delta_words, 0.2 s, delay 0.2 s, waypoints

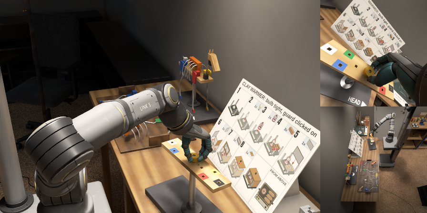R 91 556 832, -4 100 0, 94 4 33, 15, tips 9 27 103, 19 57 105, 5 51 104. Base. Camera 761, 0 44 90, 100 0 0

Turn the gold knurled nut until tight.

R left 1 up 1 away 3 tipaway 0 close 1t501499500i501500500m500501500 B500499500
